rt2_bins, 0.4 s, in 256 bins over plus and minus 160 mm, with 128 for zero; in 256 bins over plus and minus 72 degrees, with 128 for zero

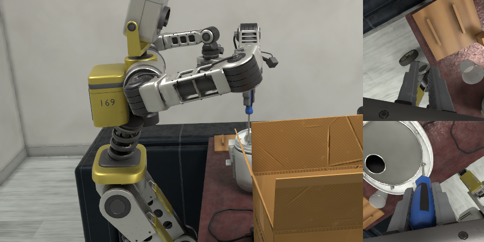R 366 -68 323, -2 2 -100, -52 -85 -1, 24. L 290 391 243, -1 0 -100, 69 -73 0, 15. Base. Camera 128 -1618 817, 1 94 -33, 100 -4 -7

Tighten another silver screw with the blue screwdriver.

0 128 128 128 129 125 213 255 128 128 128 128 128 128 221 128 128 128
